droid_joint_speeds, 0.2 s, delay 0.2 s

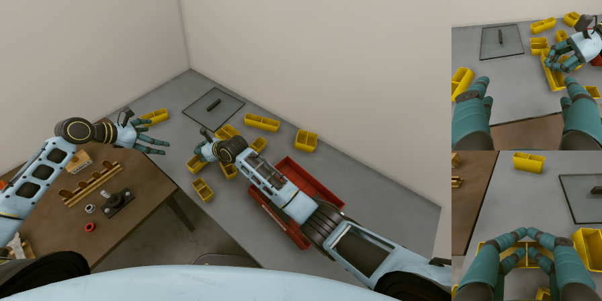R joints 27 1 -49 78 26 -49 83, 526 121 81, 44 57 -70, 79 -61 0, 0, tips 19 -6 130, 19 7 130, -19 8 131, -19 -8 131. L joints -1 54 -2 108 82 -58 51, 504 275 183, 49 -56 -67, -75 -66 0, 112, tips 19 66 131, 19 -66 131, -19 -66 131, -19 66 131. Torso joints 844. Base. Head 3 56. Camera 125 6 672, 56 3 -83, 5 -100 0

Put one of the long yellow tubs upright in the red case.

[0.00, 0.00, 0.00, 0.00, 0.00, 0.00, 0.00, 1.00, 0.000, 0.000, 0.000, 0.000, 0.000, 0.000, 0.000, 0.000, 0.000, 0.000, 0.000, 0.000, 0.00, 0.00, 0.00, 0.00, 0.00, 0.00, 0.00, 0.00, 0.000, 0.000, 0.000, 0.000, 0.000, 0.000, 0.000, 0.000, 0.000, 0.000, 0.000, 0.000, 0.000, 0.000, 0.000, 0.00, 0.00, 0.00]
